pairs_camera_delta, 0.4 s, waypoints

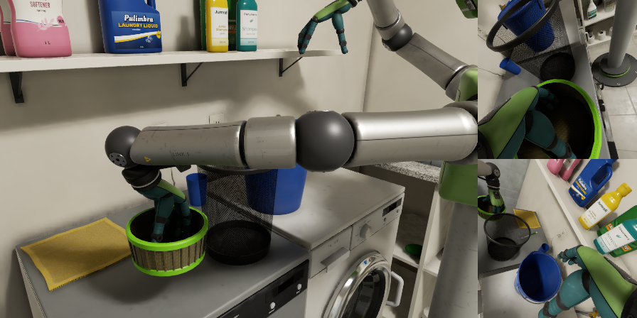R 239 -311 957, 0 94 33, -99 -4 11, 96, tips 15 -12 123, 21 106 124, 4 106 125, -13 107 122, -28 104 102. L -138 163 701, 2 100 9, -39 9 -92, 90, tips 14 17 121, 21 -92 125, 3 -85 125, -11 -44 112, -20 -39 94. Camera 544, 0 -94 -33

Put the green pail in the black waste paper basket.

R: position x=+0 y=+0 z=+0 | L: position x=+11 y=-97 z=-30 rotation rx=-0.4 ry=+8.2 rz=+3.0 grip=+6 thumb thumb_x=+4 thumb_y=+19 thumb_z=-11 index index_x=+0 index_y=+0 index_z=+0 middle middle_x=-1 middle_y=-12 middle_z=-2 ring ring_x=+0 ring_y=+0 ring_z=+0 little little_x=+0 little_y=+0 little_z=+0
